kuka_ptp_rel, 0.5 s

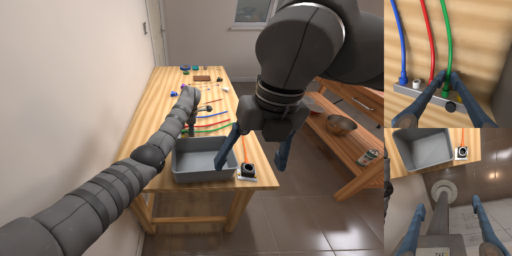R joints 106 33 -73 127 -108 127 -133, 327 -94 323, 0 0 -100, 12 -99 0, 124. L joints 59 -10 -12 42 147 110 -103, 736 86 31, 20 0 -98, -97 -13 -20, 12. Camera 104 10 614, 75 9 -66, 12 -99 0

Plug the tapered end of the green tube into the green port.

R: PTP_REL {A1 0.02, A2 -0.09, A3 -0.02, A4 -0.05, A5 -0.01, A6 0.00, A7 0.02}
L: PTP_REL {A1 -0.56, A2 0.78, A3 0.01, A4 1.27, A5 -0.05, A6 0.84, A7 -0.92}
L: GRIP(0.0)
